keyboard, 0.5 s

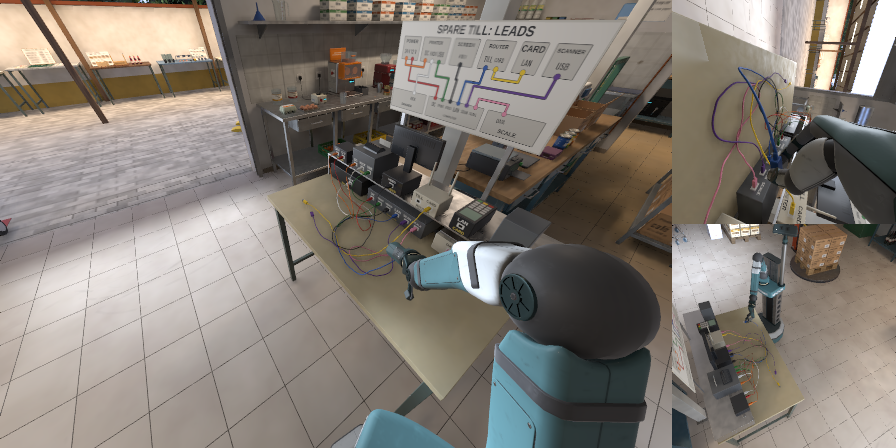R 242 605 520, 55 62 57, -71 -3 71, 0, tips 17 35 124, 16 60 125, 6 40 69. Base. Head 32 42. Camera 766, 0 67 74, 100 0 0

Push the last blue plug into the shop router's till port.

> a2 r38 w47 k1 e1 j2
